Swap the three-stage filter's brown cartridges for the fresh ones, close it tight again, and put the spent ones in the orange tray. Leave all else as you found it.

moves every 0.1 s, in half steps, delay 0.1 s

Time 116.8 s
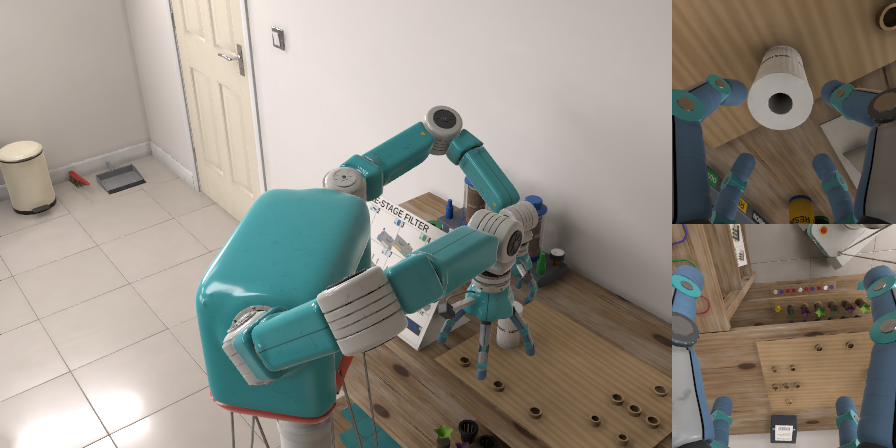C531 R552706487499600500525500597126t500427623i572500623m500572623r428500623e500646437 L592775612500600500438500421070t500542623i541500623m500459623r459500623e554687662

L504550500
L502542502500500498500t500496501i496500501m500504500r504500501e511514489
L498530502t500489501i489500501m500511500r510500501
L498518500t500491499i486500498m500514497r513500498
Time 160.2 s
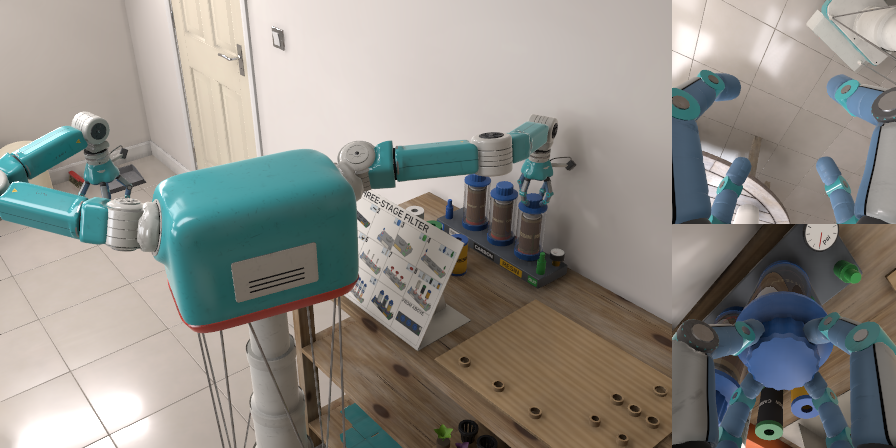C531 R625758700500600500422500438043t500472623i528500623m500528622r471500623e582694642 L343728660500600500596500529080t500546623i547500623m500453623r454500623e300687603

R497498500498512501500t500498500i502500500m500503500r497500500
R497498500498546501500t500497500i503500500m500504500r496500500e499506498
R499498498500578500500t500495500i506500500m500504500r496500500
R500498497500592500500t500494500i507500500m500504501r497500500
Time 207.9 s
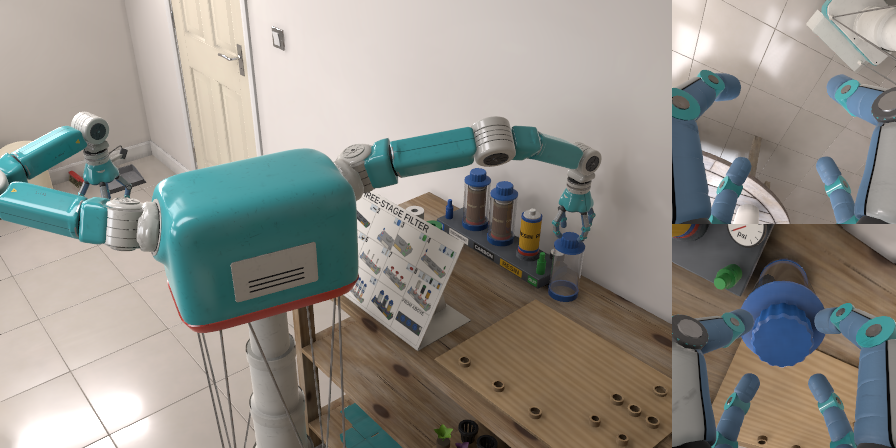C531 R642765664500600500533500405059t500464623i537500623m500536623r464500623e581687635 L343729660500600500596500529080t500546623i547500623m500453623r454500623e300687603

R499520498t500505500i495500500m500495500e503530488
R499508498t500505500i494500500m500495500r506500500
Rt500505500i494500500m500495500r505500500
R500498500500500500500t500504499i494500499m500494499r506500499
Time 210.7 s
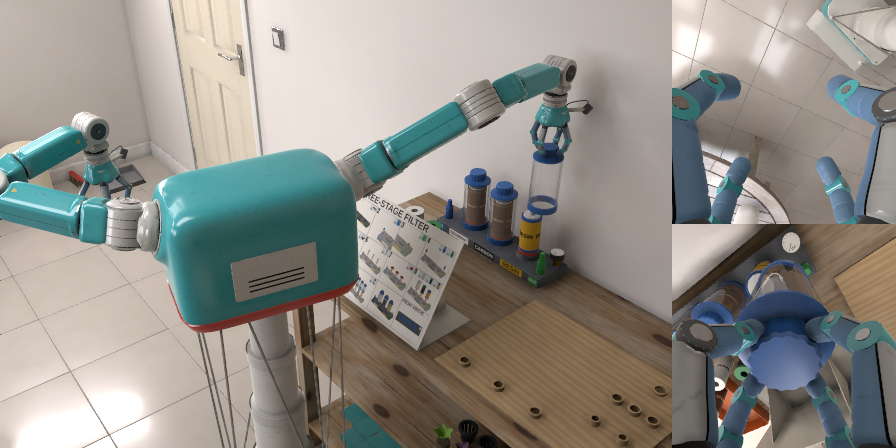C531 R627716693500600500427500432041t500473622i528500622m500527622r474500622e573664646 L343729660500600500596500529080t500546623i547500623m500453623r454500623e300687603

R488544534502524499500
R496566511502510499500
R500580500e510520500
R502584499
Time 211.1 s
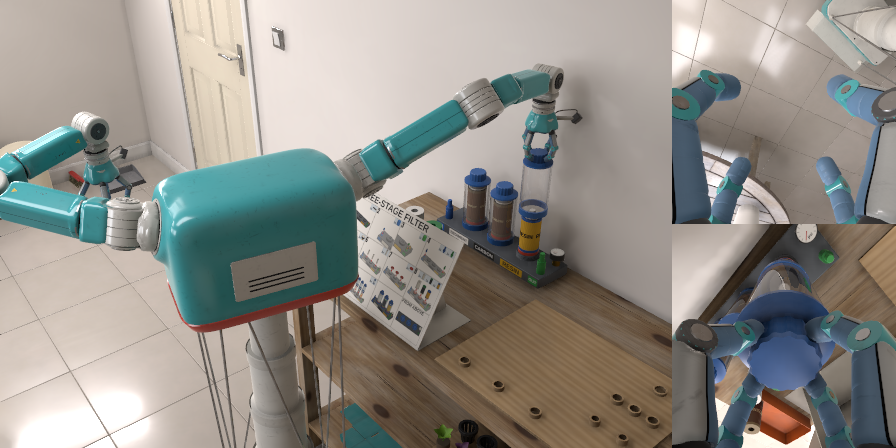C531 R625729699500600500417500444041t500473622i528500622m500527622r474500622e574666649 L343729660500600500596500529080t500546623i547500623m500453623r454500623e300687603

R500586500m501472485
R500582497
R499574498m501472485
R502558499m501472486
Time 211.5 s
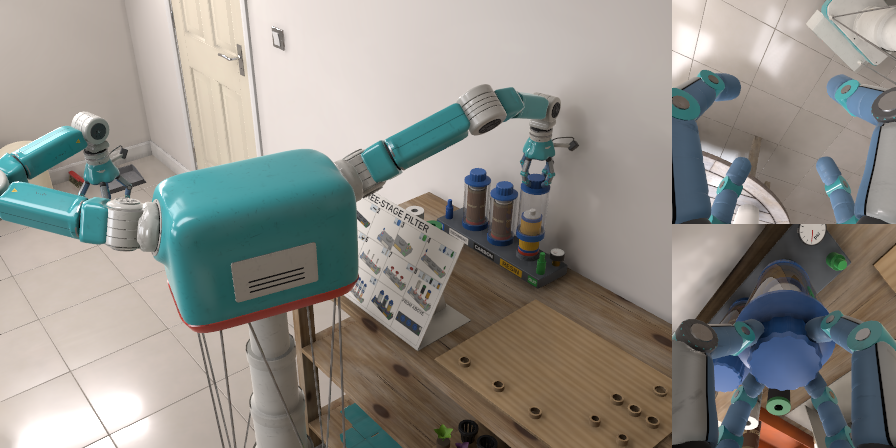C531 R625748699500600500417500444041t500473622i528500622m500527622r474500622e576671652 L343729660500600500596500529080t500546623i547500623m500453623r454500623e300687603

R502536499m501472486
Rm501472486
Rm501471486
R499494498m501471485
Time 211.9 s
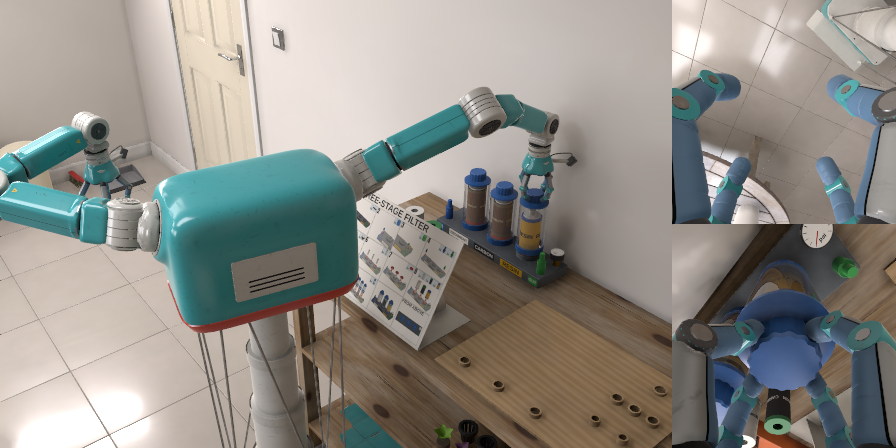C531 R625755700500600500417500444041t500473622i528500622m500527622r474500622e576672654 L343729660500600500596500529080t500546623i547500623m500453623r454500623e300687603

Rm501472485
Rm501472485
R499498498m502472486
R498502497m502471486
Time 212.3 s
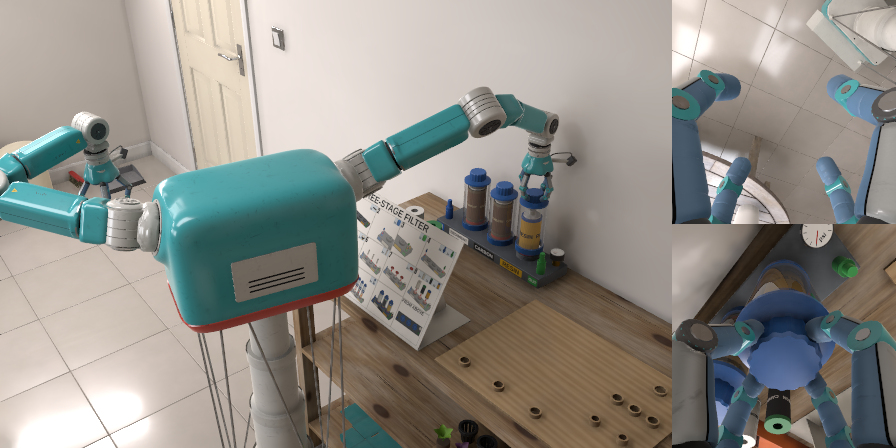C531 R625755700500600500417500444041t500473622i528500622m500527622r474500622e576672654 L343729660500600500596500529080t500546623i547500623m500453623r454500623e300687603

R498508494m502471485
R499512496m502471485
R500510500m502472485
R500504500m502472485
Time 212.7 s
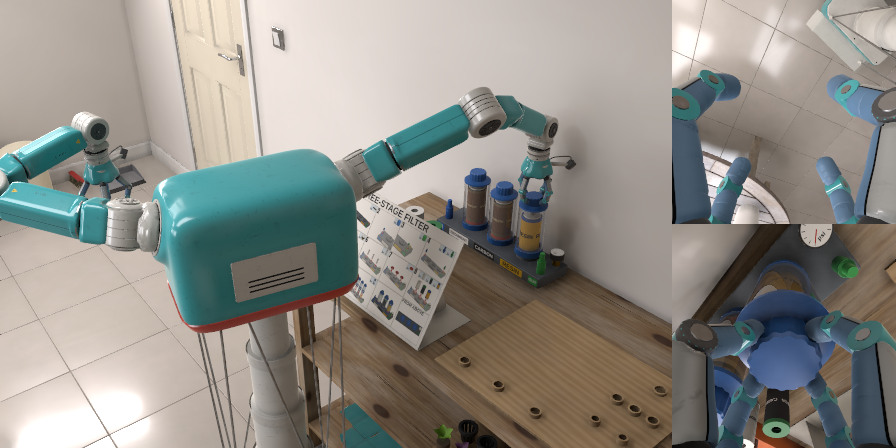C531 R625758700500600501417501444041t500473622i528500622m500527622r474500622e576673655 L343729660500600500596500529080t500546623i547500623m500453623r454500623e300687603

Rm502472486
Rm502472486
Rm502472486
R499500496498506501500m502472486
R499500496498522501500m502472486
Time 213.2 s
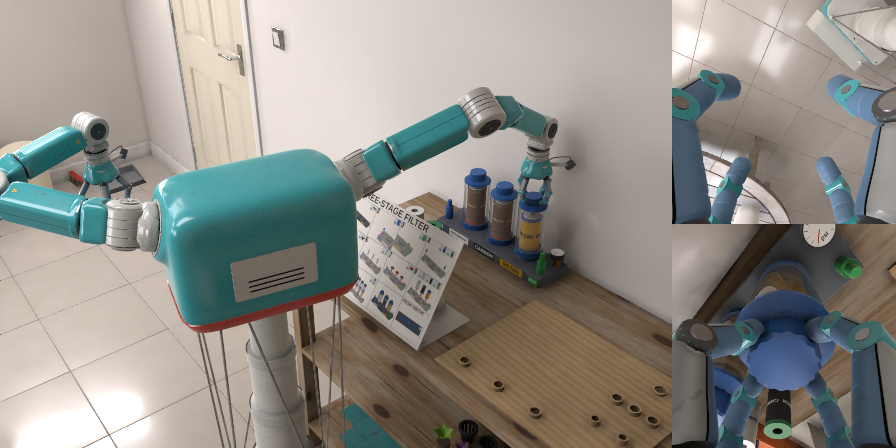C531 R625758700500600500417500444041t500472622i528500622m500527622r474500622e576673655 L343729660500600500596500529080t500546623i547500623m500453623r454500623e300687603

R499500496500540500500m502472486
R498500497500560500500m502472486
R499500498500578500500m502472486
R499500498501594502500m502472486
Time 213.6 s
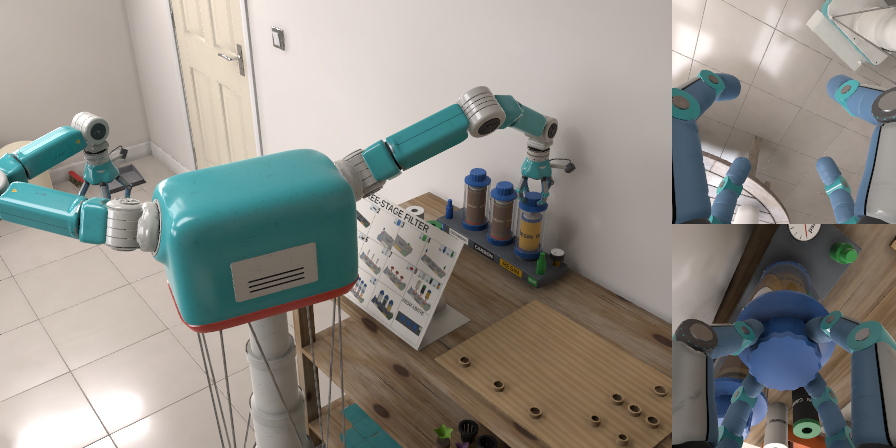C531 R625758700500600500403500476041t500473622i528500622m500527622r474500622e576672656 L343729660500600500596500529080t500546623i547500623m500453623r454500623e300687603

R497500500501604502500m502472486
R498500501500606503500m502472486r528499486e500502503
R498500501501608502500i471499485m502472486r528499486
R498500501500608500500i471499485m502472486r528499486
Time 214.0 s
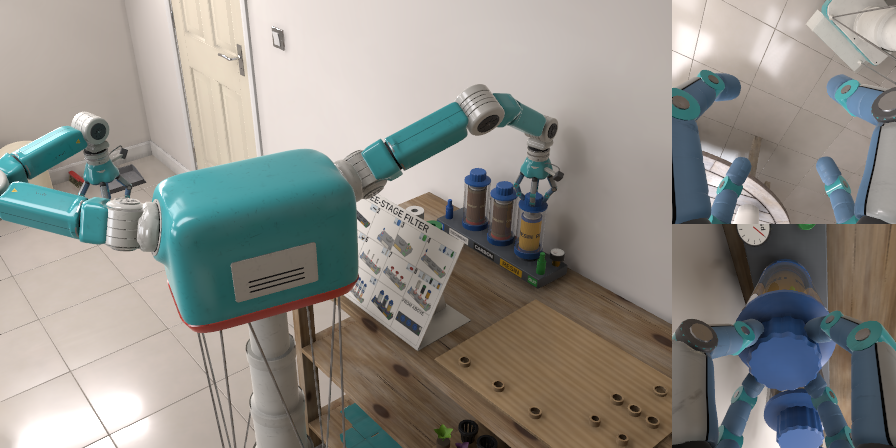C531 R625758700500600500414500551041t500473622i528500622m500527622r474500622e576672657 L343728660500600500596500529080t500546623i547500623m500453623r454500623e300687603

R500500503500606500500i471499485m502472486r528499486
R500500503501604502500i471499485m502472486r528499486
R500500503503606500500i470499485m502472486r528499486
R501500504503606500500i470499485m502472486r528499486
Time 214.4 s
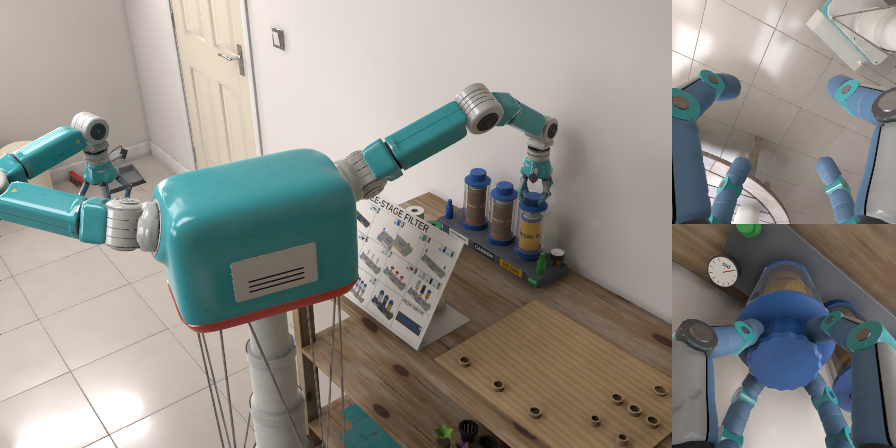C531 R625758699500600500476501597041t500473622i528500622m500527622r474500622e575672659 L343729660500600500596500529080t500546623i547500623m500453623r454500623e300687603

R501500504501588502500t500513495i481499493m501482493r518499493
R501500504501548502500t500502499i496500499m500497499r503500499
Rt500499500i501500500m500501500r499500500
R500496503502498499500t500498500i502500500m500502500r498500500
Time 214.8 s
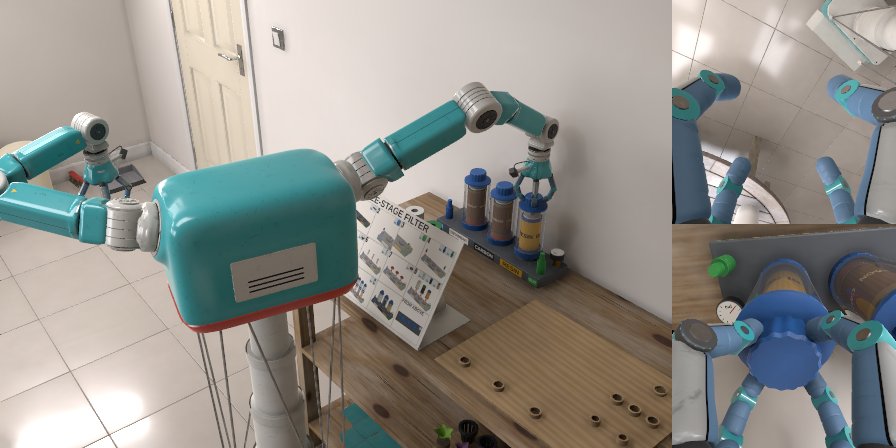C531 R625758699500600500527500596043t500471622i529500623m500528622r473500623e575672660 L343729660500600500596499529080t500546623i547500623m500453623r454500623e300687603

R500494500500480500500t500497500i503500500m500503500r497500500
R499494498500444500500t500496500i505500500m500505500r494500500
R499496498500414500500t500495500m500505500r494500500e504504489
R500496497499402498500t500497500m500504500
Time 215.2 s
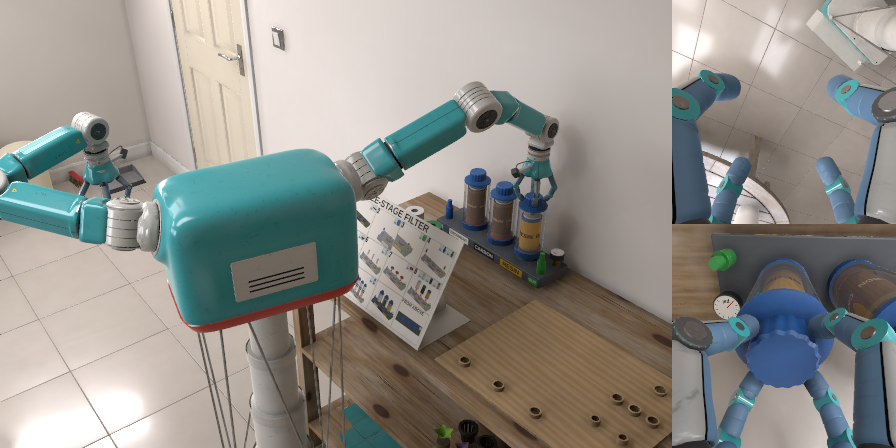C531 R625758700500600500499500600052t500467623i533500623m500532622r468500623e575671659 L343729660500600500596500529080t500546623i547500623m500453623r454500623e300687603

R502498499499404498500
R502498499500404500500m500502500
R500498500500402500500
R500498500500402500500
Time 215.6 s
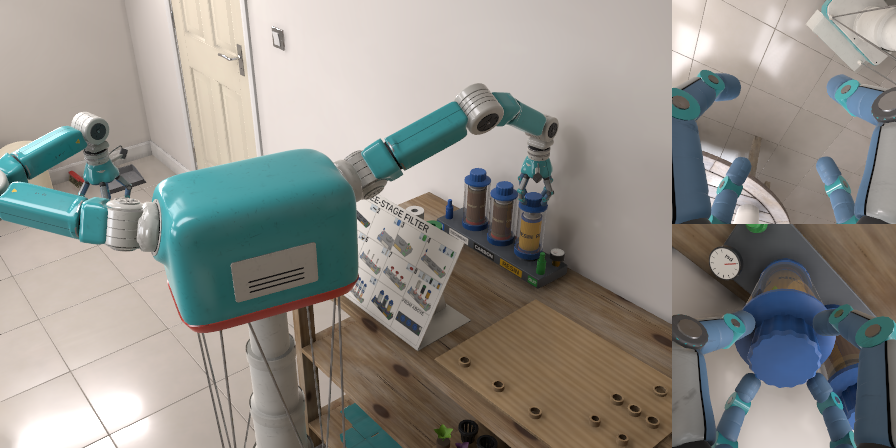C531 R625758700500600500433500574057t500465623i535500623m500535623r465500623e575672658 L343729660500600500596500529080t500546623i547500623m500453623r454500623e300687603

R500498497500402500500
R500498497499402498500
R502498499499402498500e504506489
R500498500500402500500
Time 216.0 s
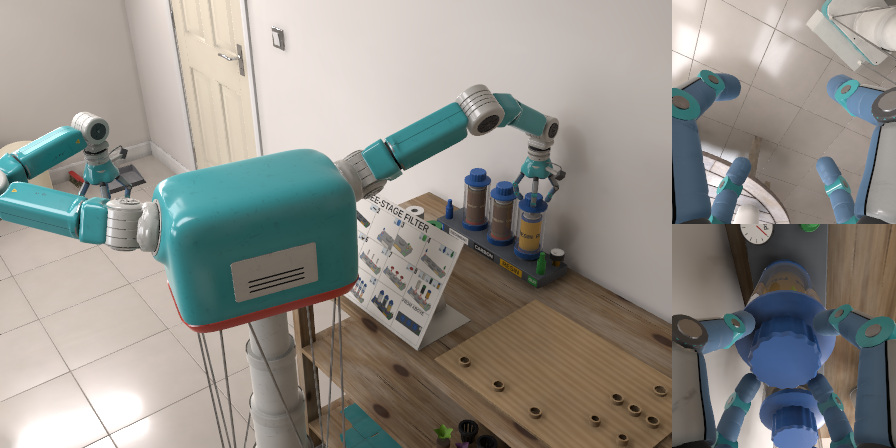C531 R625758699500600499400500509057t500465623i535500623m500535623r465500623e576673656 L343729660500600500596500529080t500546623i547500623m500453623r454500623e300687603

R500498500500418500500t500504500i496500500m500496500r504500500
R500498497500454500500
Rt500504500i496500500r504500500
R500498500500502500500t500504500i496500500m500496500r504500500
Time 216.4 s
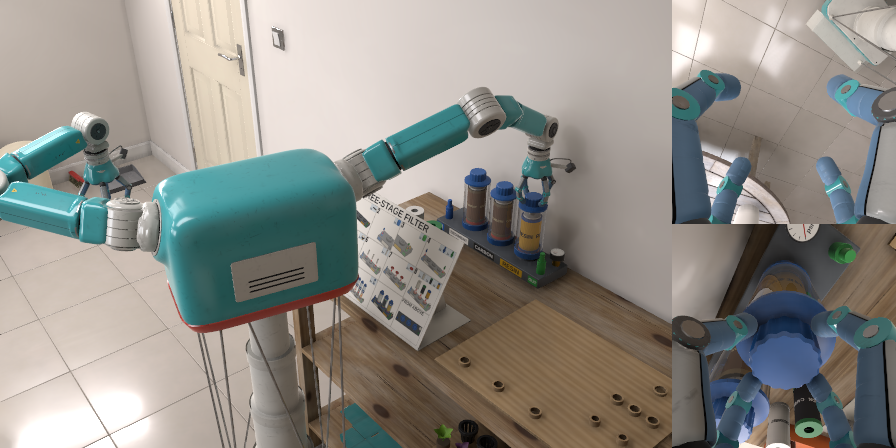C531 R625758699500600500408500462051t500468623i532500623m500532622r468500623e576673656 L343729660500600500596500529080t500546623i547500623m500453623r454500623e300687603

R500498500500514500500t500504500i496500500r504500500
R502498499500536500500t500504500i496500500m500496500r504500500
R500498500500560500500t500499500i500500501m500499500r501500500
R500498500500582500500t500510497i485500495m500485495r515500495
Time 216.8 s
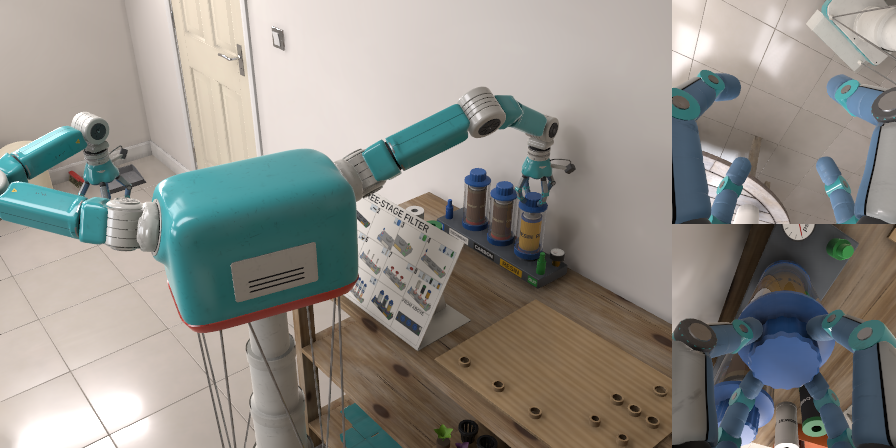C531 R625758699500600500402500480045t500472623i529500623m500530623r471500623e576673656 L343729660500600500596500529080t500546623i547500623m500453623r454500623e300687603

R500498500502598499500t500522490i468500483m500469484r532500484
R500498500503604500500t500529484i459500473m500461475r539500474
R500498500501606502500t500526486i463500477m500464479r535500478
R500496500501606502500t500523488i466500480m500467482r533500481e500500503
